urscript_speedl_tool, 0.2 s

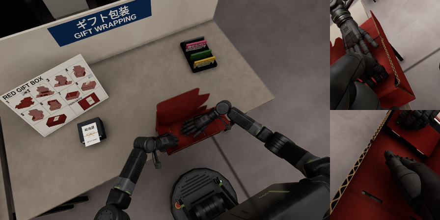R 201 1063 318, -12 99 -10, -92 -15 -36, 29, tips 56 104 74, 26 142 99, 5 154 101, -17 145 97, -40 123 85. L 28 984 199, 5 100 -2, -90 4 -43, 52, tips 15 -15 124, 21 -81 125, 4 -83 125, -12 -79 121, -27 -81 109. Base. Camera 1818, 1 92 39, 100 -1 0

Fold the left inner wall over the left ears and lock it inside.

speedl(in_tool([0.000, 0.000, 0.000, 0.00, 0.00, 0.00]), a=5) # right
rq_move(183) # right
set_thumb([0.000, 0.000, 0.000]) # right
set_index([0.000, 0.000, 0.000]) # right
set_middle([0.000, -0.003, 0.005]) # right
set_ring([0.000, 0.000, 0.000]) # right
set_little([0.000, 0.000, 0.000]) # right
speedl(in_tool([0.003, 0.009, 0.044, -0.14, 0.13, 0.07]), a=5) # left
rq_move(134) # left
set_thumb([0.000, -0.013, 0.000]) # left
set_index([0.000, 0.008, 0.000]) # left
set_middle([-0.001, 0.012, -0.001]) # left
set_ring([0.000, 0.000, 0.000]) # left
set_little([-0.002, 0.009, 0.000]) # left
set_base([0.000, 0.000, 0.00])
